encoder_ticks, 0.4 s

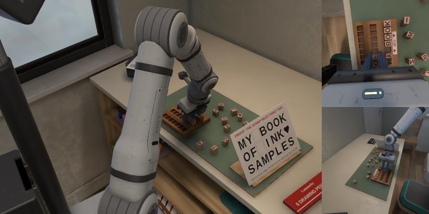R joints -33 29 115 37 32 84, 449 338 49, -5 35 -94, 99 14 0, 18. Torso joints 434. Camera -80 -481 876, 36 70 -62, 86 -51 -8
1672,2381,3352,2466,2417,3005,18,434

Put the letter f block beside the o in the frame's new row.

1670,2382,3348,2450,2422,3023,30,433
